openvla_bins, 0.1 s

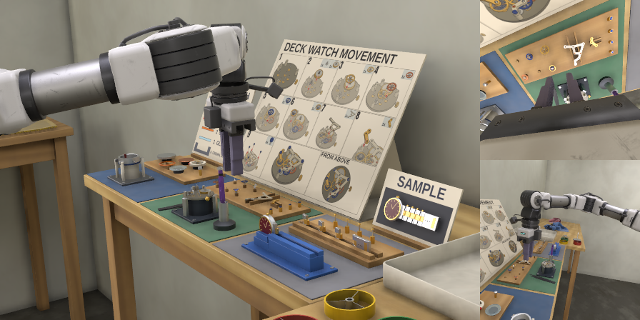R -13 11 1451, 4 97 25, 42 20 -89, 25. Base. Camera 1281, -5 -97 -25

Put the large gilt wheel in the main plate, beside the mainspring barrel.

137 130 136 129 127 127 59 128 128 128
